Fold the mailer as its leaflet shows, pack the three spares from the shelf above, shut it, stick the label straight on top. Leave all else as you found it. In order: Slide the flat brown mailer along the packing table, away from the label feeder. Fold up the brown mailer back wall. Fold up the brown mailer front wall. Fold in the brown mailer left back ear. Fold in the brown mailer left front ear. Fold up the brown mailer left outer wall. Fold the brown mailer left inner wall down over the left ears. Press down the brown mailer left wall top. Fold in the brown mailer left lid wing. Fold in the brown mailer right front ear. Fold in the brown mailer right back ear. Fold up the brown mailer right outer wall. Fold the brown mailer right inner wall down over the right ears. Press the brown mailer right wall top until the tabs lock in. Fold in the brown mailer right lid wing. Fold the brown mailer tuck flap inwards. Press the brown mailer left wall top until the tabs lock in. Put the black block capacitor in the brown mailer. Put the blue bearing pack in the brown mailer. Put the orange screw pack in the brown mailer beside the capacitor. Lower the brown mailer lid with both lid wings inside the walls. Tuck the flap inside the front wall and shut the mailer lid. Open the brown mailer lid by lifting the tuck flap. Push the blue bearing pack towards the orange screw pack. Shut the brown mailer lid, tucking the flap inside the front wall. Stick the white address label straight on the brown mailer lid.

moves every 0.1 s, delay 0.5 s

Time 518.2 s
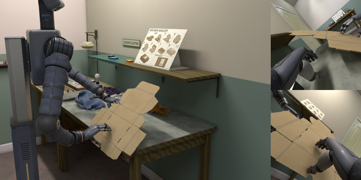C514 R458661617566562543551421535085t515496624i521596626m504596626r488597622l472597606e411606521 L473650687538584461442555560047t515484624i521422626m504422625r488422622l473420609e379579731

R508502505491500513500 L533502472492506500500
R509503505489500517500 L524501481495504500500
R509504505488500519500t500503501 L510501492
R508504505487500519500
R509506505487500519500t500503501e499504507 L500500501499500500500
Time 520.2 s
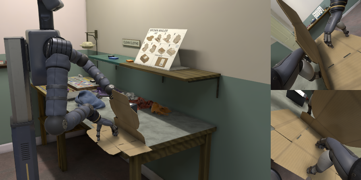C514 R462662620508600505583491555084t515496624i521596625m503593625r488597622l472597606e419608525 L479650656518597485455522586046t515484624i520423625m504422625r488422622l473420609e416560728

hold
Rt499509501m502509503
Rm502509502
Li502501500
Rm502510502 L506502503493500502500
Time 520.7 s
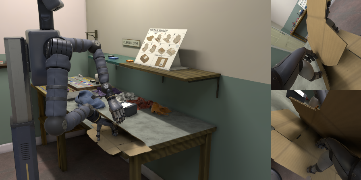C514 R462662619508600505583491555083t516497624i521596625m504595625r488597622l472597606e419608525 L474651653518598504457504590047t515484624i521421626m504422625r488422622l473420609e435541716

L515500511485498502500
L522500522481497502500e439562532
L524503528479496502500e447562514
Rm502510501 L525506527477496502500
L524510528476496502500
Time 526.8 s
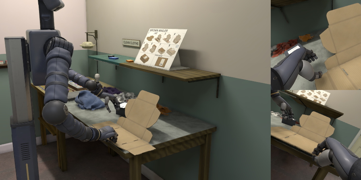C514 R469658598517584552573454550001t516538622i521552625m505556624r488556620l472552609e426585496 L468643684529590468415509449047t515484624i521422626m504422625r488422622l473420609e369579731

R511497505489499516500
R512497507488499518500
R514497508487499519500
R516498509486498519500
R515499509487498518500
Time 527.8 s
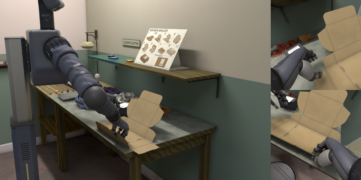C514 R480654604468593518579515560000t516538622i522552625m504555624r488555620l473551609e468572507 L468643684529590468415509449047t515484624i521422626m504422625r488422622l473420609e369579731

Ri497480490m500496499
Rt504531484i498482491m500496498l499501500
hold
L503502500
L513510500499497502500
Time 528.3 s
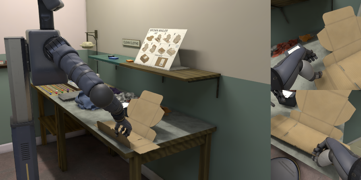C514 R481655605465592516578519560000t515537623i521550625m504553623r489554619l473550608e471572509 L468643684529590468415509449047t515484624i521422626m504422625r488422622l473420609e369579731

Rl501499500 L522518500497495504500
L526522497496495505500
L524521492497496505500
L518518483e522515485
Rl500501500 L508513475e514515485
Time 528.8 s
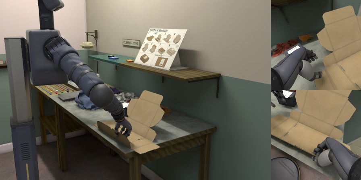C514 R481655605465592516578519560000t515538622i520550625m504553623r489554619l472551609e471572509 L471646684528590467416506446047t515484624i521422626m504422625r488422622l473420609e371581730

L494505474e501512489
R497508498 L483497475e492508494
L479494476e489506495
L480494474e491507493
L487494470e498510490
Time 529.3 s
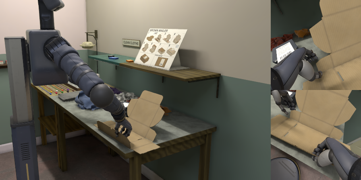C514 R481655605465592516578519560000t515538622i520550625m504553622r489554619l473550609e471572509 L480655677524591465418500443047t515484624i521422626m504422625r488422622l473420609e383589722

L496495467i501502500e506513486
L508497467i501503499e514514481
L512495473502500499500e516512481
L498482486509500495500e503507491
L480471498517501491500i501501500e488502500
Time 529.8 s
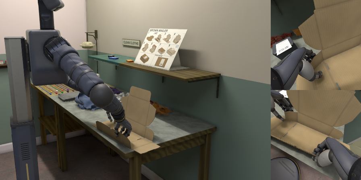C514 R480655605465592516577519560000t515538622i520550625m504554622r489554619l473551609e471572509 L470652662525591466419500442048t515484624i520420626m504422625r488422622l473420609e379594719

L468472501521501489500i501500501e480502501
L464479499521501489500i500499501e478504497
L463490493521501489500e478508491
L465501490519501489500e479509487
L473514491512501493500e484508489
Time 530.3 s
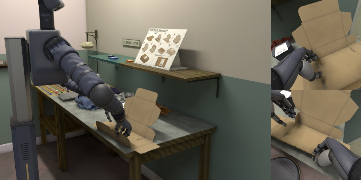C514 R480655605465592516577519560000t515538622i520550625m504554622r489554619l473551609e470572509 L469645654531592478419514443046t515484624i521424625m504422625r488422622l473420609e381599712

L485523496505500498500e491505493
L502521504502500500500
L516516509
L527512511t499510502
L532506507500500501500t499515503
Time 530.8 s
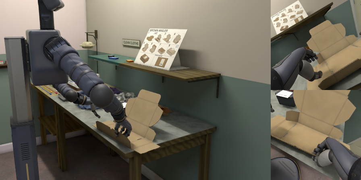C514 R480655605465592516577519560000t515538622i520550625m504554622r489554619l473551609e471572509 L451641652549587507424546455046t515484624i521423626m504422625r488422622l473420609e370602708

L534497498t500507501e523503494
L530496488e525506487
L525498479t502500500e522509481
L519500473t503498500e519510476
R499509499497500504500 L511502470e514511474
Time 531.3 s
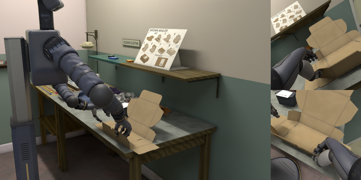C514 R481655605464592516578520560000t515538622i520551625m504552622r489554619l473551609e471572509 L461646655549587509424547455050t513487625i521423626m504422625r488422622l473420609e374603707

R500509500495500506500 L505500472t504497500e510509477
R501508500495500507500 L502485489503502498500t504499500e506502495
R501508501495500507500 L502472505505503497500t503499500e503495511
R501508501494500507500 L502479509504502498500
R500508500495500506500 Lt499499500
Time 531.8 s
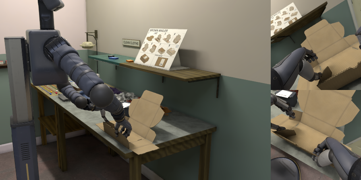C514 R480655605463592515577521560000t515538622i520551625m504552622r489554619l473551609e471572510 L470645643549587508424547456048t513486625i521423626m504422625r488422622l473420609e385607697

R499508500
L501500499
Lt499500500
hold
hold
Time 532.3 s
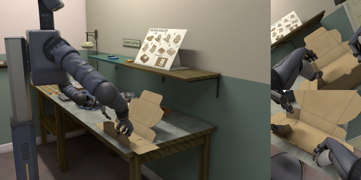C514 R482655605453588508574534558000t515538622i520550625m504553622r489554619l473551609e475571514 L471637642552585511424552461047t517485625i521423626m504422625r488422622l473420609e387607698

L499501502i500499500r500499500
L488501508503499497500t500503500i500497500m500497500r500497500l500498500
L477501515507497495500t500504500i500496500m500496500r500496500l500496500
L471501519509496494500t500505500i500495500m500495500r500496500l500495500
R498507499 L471502519509495493500r500497500
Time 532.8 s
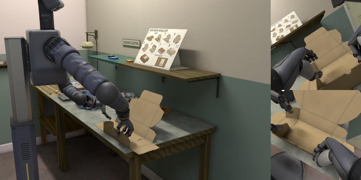C514 R482655605453588508574534558000t515538622i520550625m504553622r489554619l473551609e476571514 L471637642552585511424552461047t515484625i521423626m504422625r488422622l473420609e387607697

R498502499 L473504518509495493500t500504500i500495500m500496500r500496500e483497507
R498497499498500502500 L475507516509496493500t500504500l500497500
R502490502495500507500e510493508 L478512514508498492500t500505500i500495500m500495500r500495500
R506483506493500511500e516491515 L480516511507500491500l500497500
R509482507491500513500 L482519509506501490500t500505500i500495500m500495500r500495500l501498500
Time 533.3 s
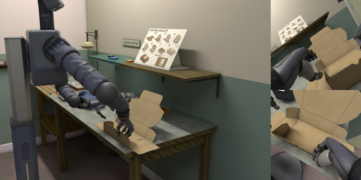C514 R482655605453588508574534558000t515538622i520551625m504553622r489554619l473551609e476571514 L458637651559576526433564464057t515489625i521417626m504417625r488417622l473414609e377606701

R509484507491500513500 L483521507505502489500t500504500m500496500r500496500l500498499
R506489505494500509500 L484522507506502489500t500505500i500495500m500495500r500495500l500495498
L486522506506502490500t500504500
L498515507503501494500
L510508508
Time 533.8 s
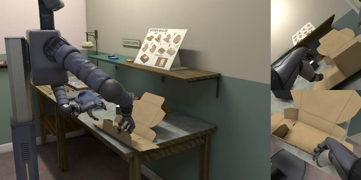C514 R484647607440580498567552553000t515538622i520551625m504553623r489554619l473551609e481568519 L447644658571561536446579472069t515495625i521411626m504411625r488411622l473410609e370605703

L516503510
Rt505530485m501495498 L517501511
L517500512e511497506
R499502500501500499500 L515500510
R496508497504500495500 L509500507
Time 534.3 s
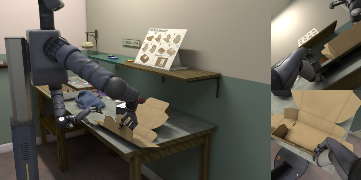C514 R484645607436576496565557551000t515538622i520551625m504553623r489554619l473551609e483568522 L445652662578550538455587478078t515500625i521407626m504407625r487407622l473408608e370606701

R492515494507500490500
R490519493508500488500
R490519494508500488500 L500498499t500502500i500497500m500497500r500497500l499495498
R494517496505500493500 L502492500500498501500t500502500
R498514498 L504484501498497502500t500505500i500495500m500495500r500495500l499493497
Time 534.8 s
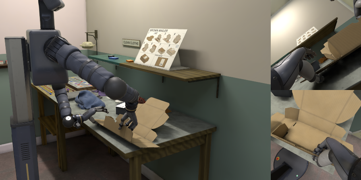C514 R484647607439579498567553552000t515538622i520551625m505553623r489554619l473551609e482568520 L453652667578550537455586478078t515500625i521407626m504407625r487407622l473408608e374605703

R500510499499499500500 L506473503494500506500
L509464504489505509500t500505500i500496500m500495500r500495500l500495497
L512463503484509509500l500496498
L513468501481511509500t500501500e499473534
L513479500478508507500e502478526
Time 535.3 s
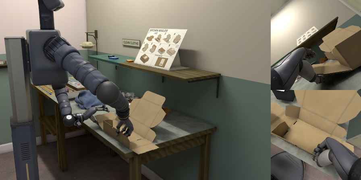C514 R481655606453588509574535557000t516538623i520551625m505552622r489554619l473551609e476571514 L454647667576553538453585475088t515506624i521402626m504403625r487403622l472404606e373605704

L513491501475503505500t500498501
L513500503474499504500
L514505504474498503500t501497501
L516511506474498504500
L519515509474498504500t502497501e504492507
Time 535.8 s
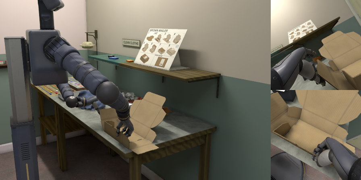C514 R481655606453588508574534558000t516538623i520551625m505552622r489554619l473551609e476571514 L460633667569572506436565458096t514510624i522399626m504399625r487399622l472400604e372593720

L521518511474498504500e506493507
L524520512475499504500t503498500e506495505
L527523513476501503500e508498502
L531524514478502503500e508503497
L534524514480504503500e506511489
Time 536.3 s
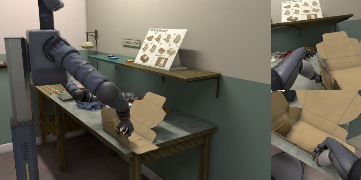C514 R481655606453588508574534558000t516538623i520551625m505552622r489554619l473551609e476571514 L467637669564572475435535433094t514508624i522399626m504399625r487399622l472399604e372588724

L535523513483508502500e508515485
L529516504490515501500e515509490
L521506495497522501500t501499501e523497501
L517499490499525500500
L514498488500526499500t502498501
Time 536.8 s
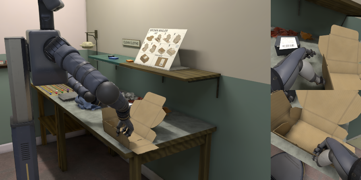C514 R482655606453588508574534557000t516538623i520551625m505552622r489554619l473551609e476571514 L482648675559559444431500428093t516508624i522399626m504399625r487399622l472399604e376589724

L512499486501526500500t503498501
L509499485501526501500e537487499
L503497483501523502500t503498501e530487498
L495494481502518504500e523484503
L484487479502507506500e510474515
